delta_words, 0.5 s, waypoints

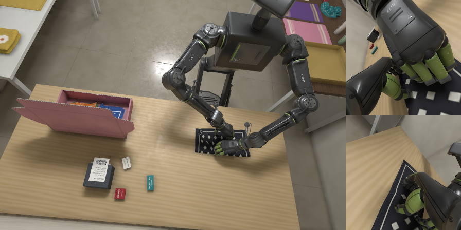R 404 1062 386, -2 99 -13, 100 2 -6, 56, tips 15 12 125, 21 83 126, 4 82 125, -13 83 122, -27 85 109. L 400 1064 287, 0 99 -12, 100 0 -6, 56, tips 15 -11 124, 21 -82 125, 4 -82 125, -13 -83 122, -28 -85 109. Base. Camera 1082, 9 90 42, 100 -10 0

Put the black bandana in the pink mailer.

R right 1 down 8 near 1t500500500i500500500m500500500r500500500l500500500 L down 6 open 1t500500500i500500500m500500500r500500500l500500500 B500500500
